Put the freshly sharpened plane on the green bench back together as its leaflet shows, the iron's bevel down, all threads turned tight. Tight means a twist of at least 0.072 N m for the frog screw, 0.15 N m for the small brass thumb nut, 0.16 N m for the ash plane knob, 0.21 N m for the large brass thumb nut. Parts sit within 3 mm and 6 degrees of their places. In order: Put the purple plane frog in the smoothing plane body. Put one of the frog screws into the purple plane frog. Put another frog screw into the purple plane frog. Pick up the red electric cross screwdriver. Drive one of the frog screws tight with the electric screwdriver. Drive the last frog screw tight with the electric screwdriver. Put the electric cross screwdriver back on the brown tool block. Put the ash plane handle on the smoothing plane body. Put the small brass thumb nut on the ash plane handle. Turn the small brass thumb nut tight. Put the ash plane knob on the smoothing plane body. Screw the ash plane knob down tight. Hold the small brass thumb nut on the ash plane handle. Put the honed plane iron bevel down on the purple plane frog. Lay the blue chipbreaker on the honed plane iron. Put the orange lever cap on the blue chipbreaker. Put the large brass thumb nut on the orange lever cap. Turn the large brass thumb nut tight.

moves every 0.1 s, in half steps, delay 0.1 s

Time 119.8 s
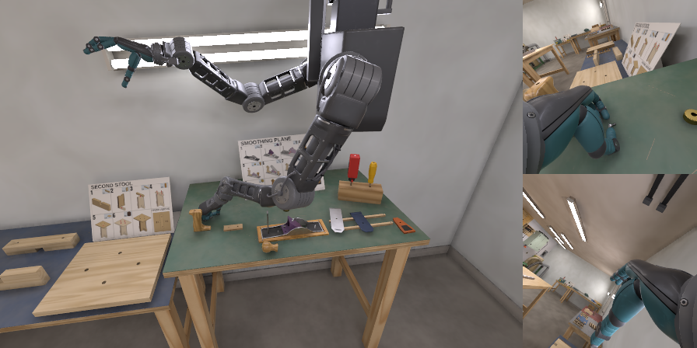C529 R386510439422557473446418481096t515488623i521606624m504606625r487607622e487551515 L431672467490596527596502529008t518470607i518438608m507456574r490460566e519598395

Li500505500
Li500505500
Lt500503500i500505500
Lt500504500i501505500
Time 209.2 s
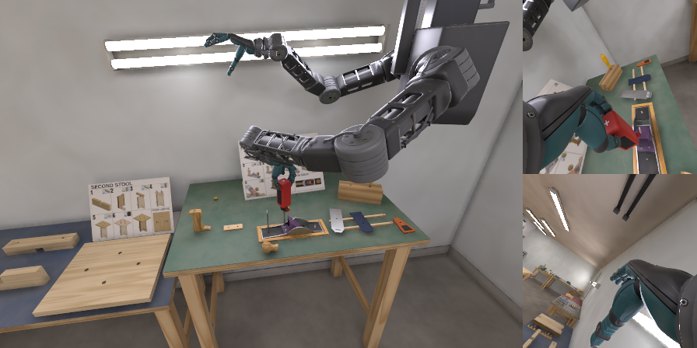C529 R462510485419557489444418492096t515488623i521606624m504606625r487607622e576551539 L514617439500600498417499445036t515479624i524429625m506428625r490457556e552556364

hold
L500506500
hold
hold
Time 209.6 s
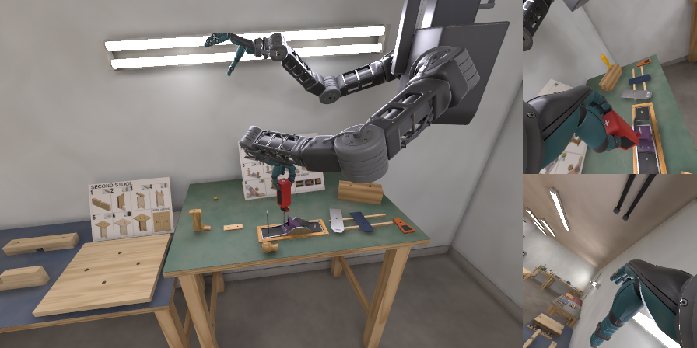C529 R462510485419557489444418492096t515488623i521606624m504606625r487607622e576551539 L514617439500600498417499445036t515479624i524429625m506428625r490457556e552556364

hold
hold
hold
hold
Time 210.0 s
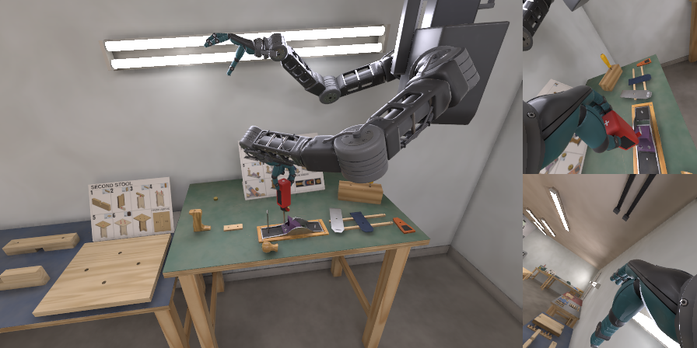C529 R462510485419557489444418492096t515488623i521606624m504606625r487607622e576551539 L514617439500600498417499445036t515479624i524429625m506428625r490457556e551556365

hold
hold
L503506500
Lt504461485i497522493
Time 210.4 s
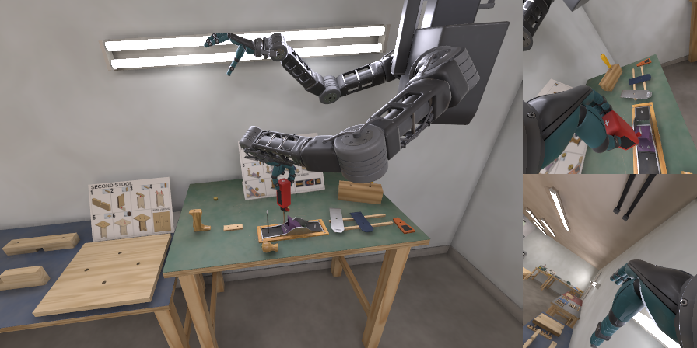C529 R462510485419557489444418492096t515488623i521606624m504606625r487607622e576551539 L514617439500600498417499445036t515479624i524429625m506428625r490457556e551556365

hold
L502506499
hold
hold
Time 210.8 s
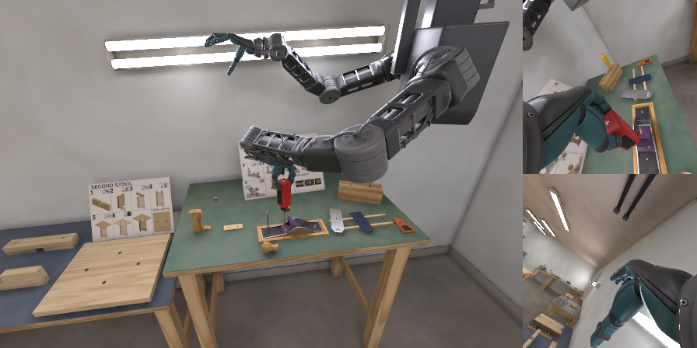C529 R462510485419557489444418492096t515488623i521606624m504606625r487607622e576551539 L514617439500600498417498445035t518479624i523428625m506430625r490457556e551556365

Lt499460484m500518492
hold
Lt493460484m501516493
hold
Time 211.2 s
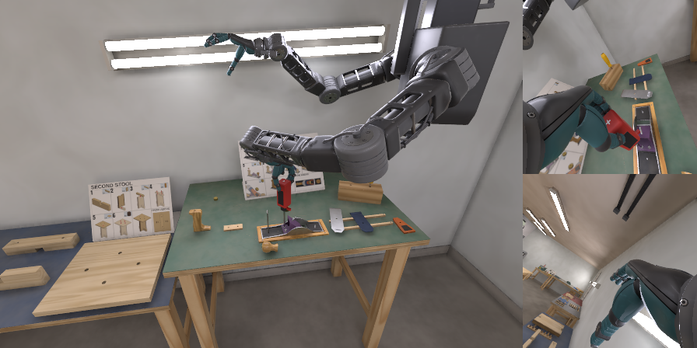C529 R462510485419557489444418492096t515488623i521606624m504606625r487607622e576551539 L514617439500600498417498444034t524479624i522428625m505432624r490457556e551556364

L503504498t490460484m500515494
L503500498
L503496498t488460484m500515494
hold
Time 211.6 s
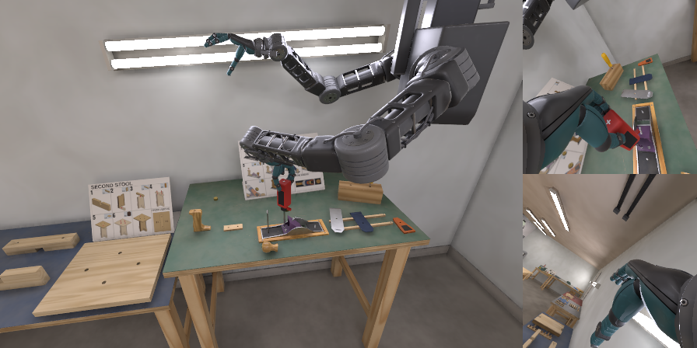C529 R462510485419557489444418492096t515488623i521606624m504606625r487607622e576551539 L514617439500600498418498443034t524479624i521428625m505432624r490457556e552556364

Lt487460484
hold
hold
Lt496462485m500520492
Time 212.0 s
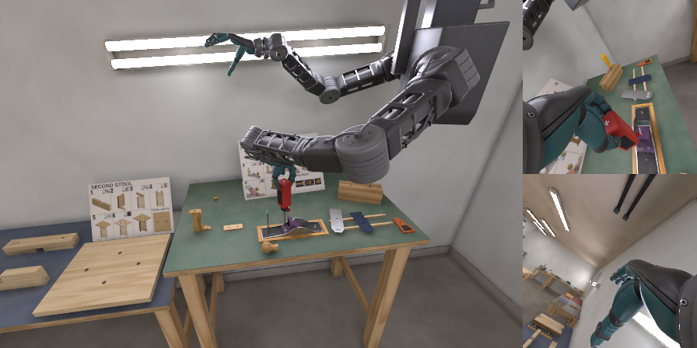C529 R462510485419557489444418492096t515488623i521606624m504606625r487607622e576551539 L515617439500600498417498444036t515479624i523428625m506429625r490457556e552556364

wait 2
L498496501500504500500
L500496500500508500500
L500494500500510500500
L500494500500502500500
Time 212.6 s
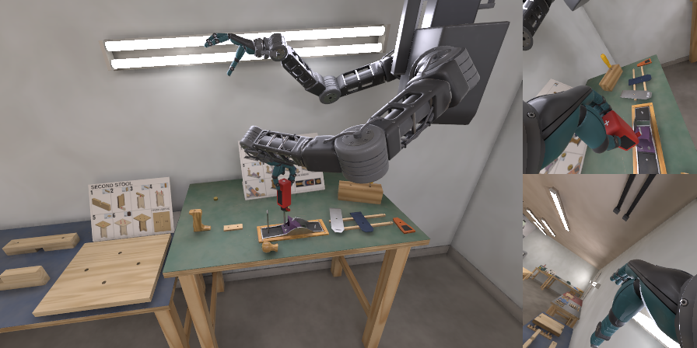C529 R462510485419557489444418492096t515488623i521606624m504606625r487607622e576551539 L514617439500600498416499445036t515479624i523428625m507429625r490457556e551556364

L498492501500490500500
L498492501500484500500
L497492500500482500500
L497490500501482502500i499521494
